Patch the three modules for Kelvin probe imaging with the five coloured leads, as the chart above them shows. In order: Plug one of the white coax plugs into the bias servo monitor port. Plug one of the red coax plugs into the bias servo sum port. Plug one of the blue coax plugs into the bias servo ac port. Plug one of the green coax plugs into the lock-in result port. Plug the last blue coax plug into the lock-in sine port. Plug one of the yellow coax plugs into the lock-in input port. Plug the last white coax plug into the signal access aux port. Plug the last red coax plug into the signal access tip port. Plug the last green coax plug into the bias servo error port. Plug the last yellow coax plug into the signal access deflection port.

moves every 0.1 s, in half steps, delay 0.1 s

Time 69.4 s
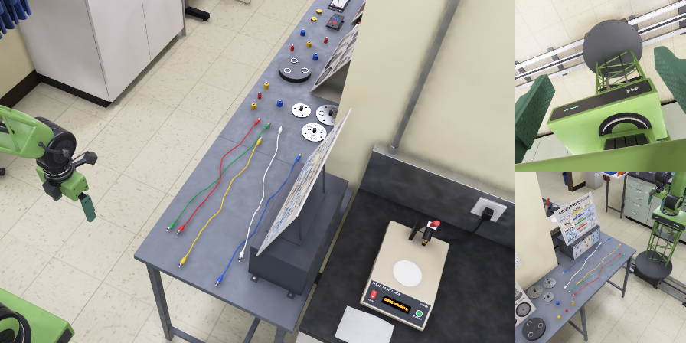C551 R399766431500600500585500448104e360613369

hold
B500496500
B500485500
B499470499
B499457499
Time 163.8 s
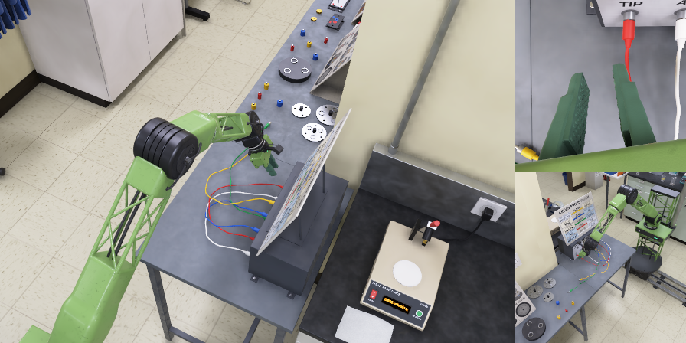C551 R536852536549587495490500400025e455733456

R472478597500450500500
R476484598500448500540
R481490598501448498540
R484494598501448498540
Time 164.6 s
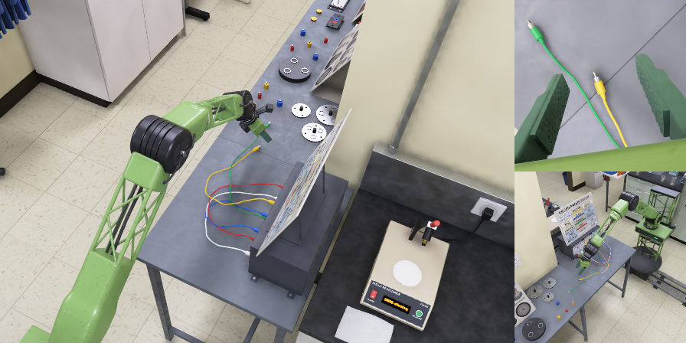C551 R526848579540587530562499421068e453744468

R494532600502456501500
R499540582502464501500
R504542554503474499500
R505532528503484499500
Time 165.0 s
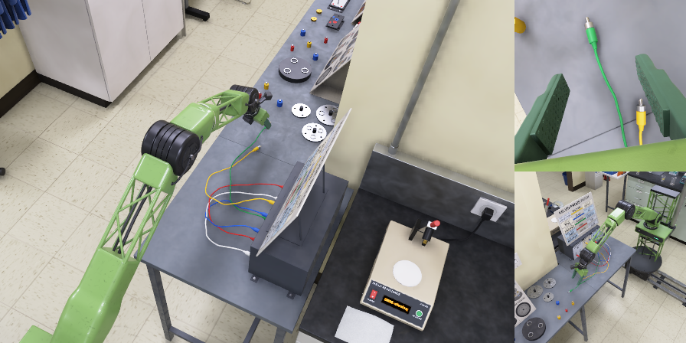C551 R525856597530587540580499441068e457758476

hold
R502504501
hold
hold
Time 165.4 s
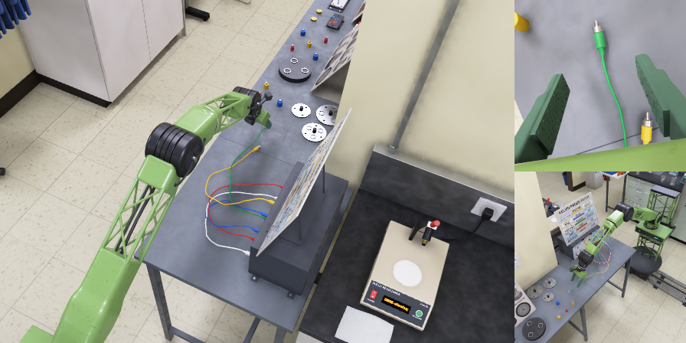C551 R526858598529586541582500443068e458760477

hold
R511510515500500500460
R525528531500502500460
R534554543498502499461
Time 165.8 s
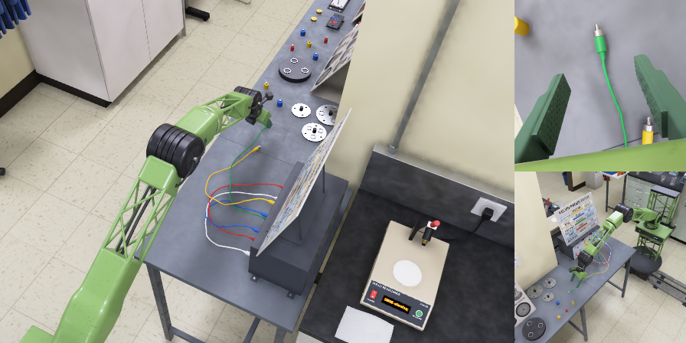C551 R528861601529587541582500442054e459765479

R534562543498502499500
R525558531500502500500
R513542516502502501495
R504520505503500499500
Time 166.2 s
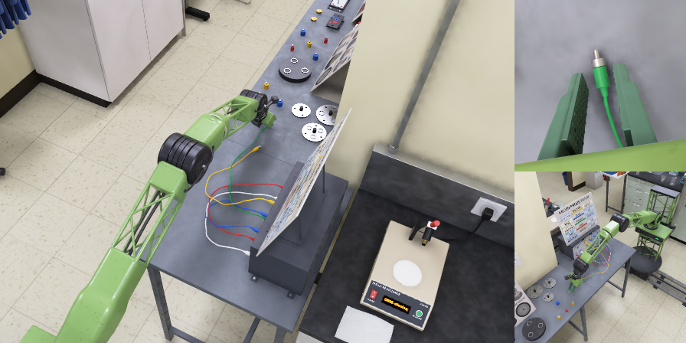C551 R533872608529587540581500441022e463781486

R502516501
hold
hold
hold
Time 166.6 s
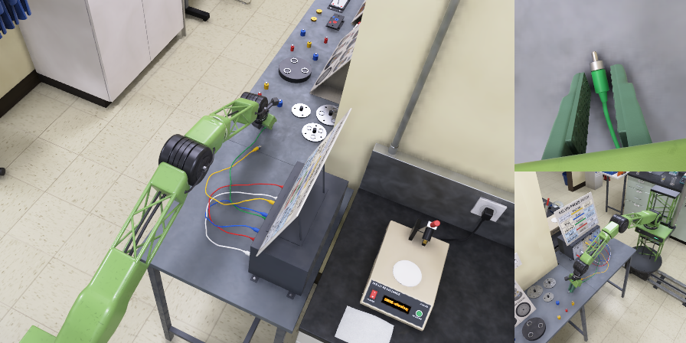C551 R533874608529587541581500442022e464781486

R500502500500500500478
hold
hold
hold
hold
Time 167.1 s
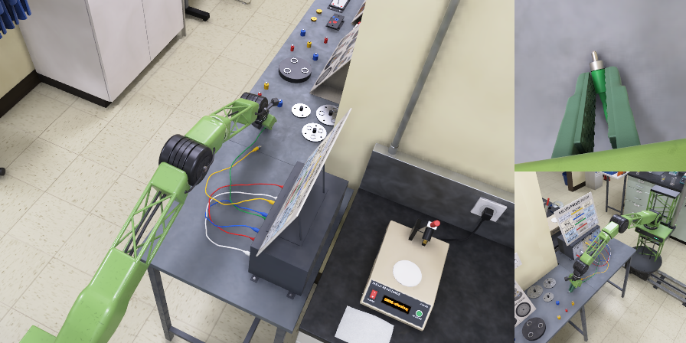C551 R533874608529587541581500442012e464781486

hold
R500500500
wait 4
R499500502
hold
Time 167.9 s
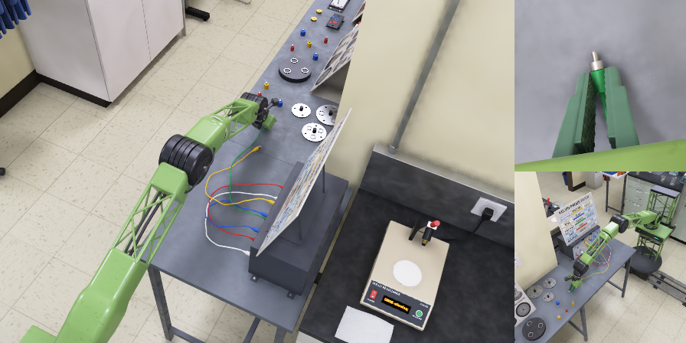C551 R533874608529587541581500442012e464782486

hold
hold
hold
R498474489500504500500
R493448475500510500500
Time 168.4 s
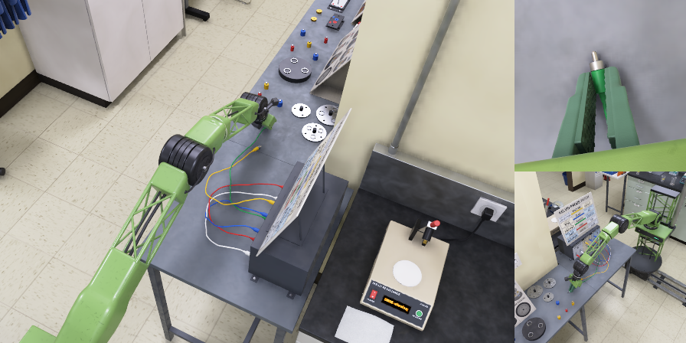C551 R533873607530587540580500441012e463780485

R484426450500516500500
R477428431498520499500
R472428410498522499500
R465434399499526502500
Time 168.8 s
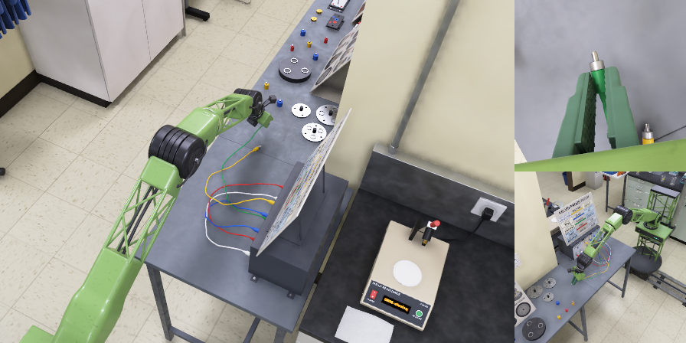C551 R530859596535586537573500432012e459764479

R463442387499528502500
R462446382497532501500
R462452379497534501500
R460456378497534501500
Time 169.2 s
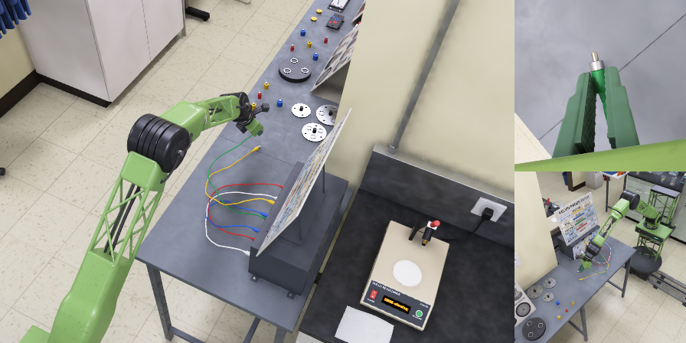C551 R521846568543586528554500416012e448734461

R460458375497536501500
R458462374497536501500
R459466372499538502500
R462468372499538502500
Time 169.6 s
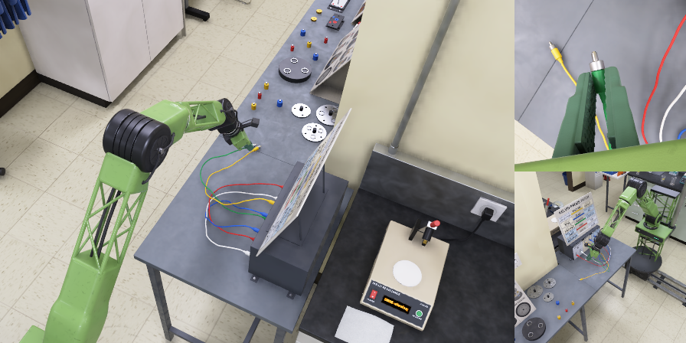C551 R513837541548586516530500405012e440716446

R463472370497538501500
R464476369497538501500
R465478367497536501500
R466482365497536501500
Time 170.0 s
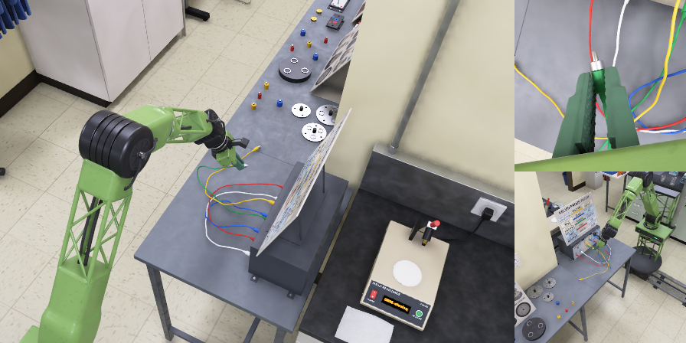C551 R506832512551586502504500400012e433704432

R469488365499536502500
R475492364499536502500
R482500364497534501500
R488510366497532501500
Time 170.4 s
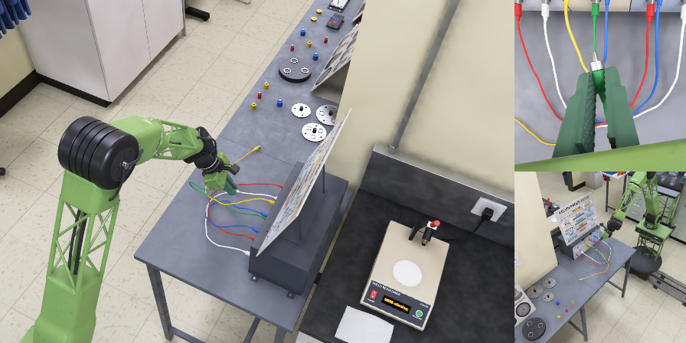C551 R501830483550586489478500402012e429695417

R505526370497528501500
R521542378499526502500
R535556407499522502500
R545560439500516500500
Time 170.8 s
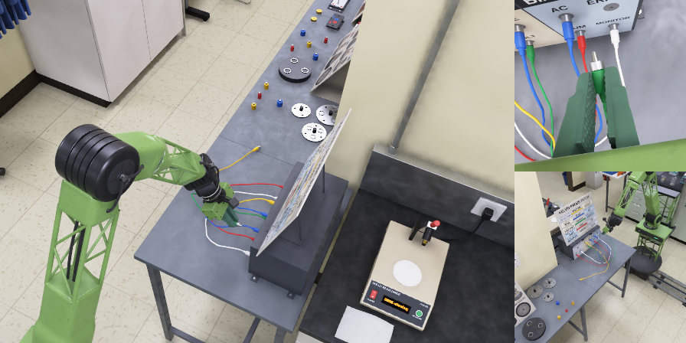C551 R505838458546586480460500408012e434693411

R540552467498508499500
R530536482
R516518491
hold
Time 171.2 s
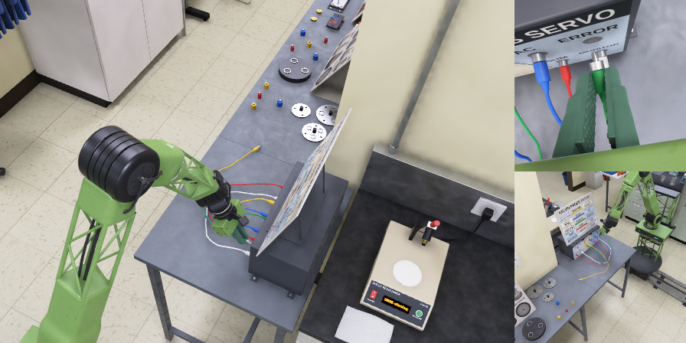C551 R511846453546586478457500410012e442697414

hold
hold
hold
hold
R501502498500502500500
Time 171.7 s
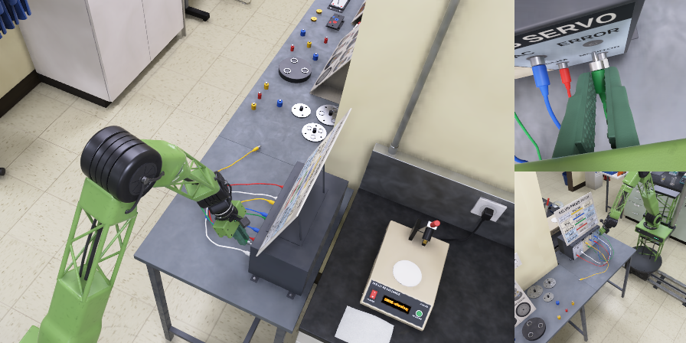C551 R511846453546586478457500410012e442697414

R504506498
R508506496
R508502496
R509500494
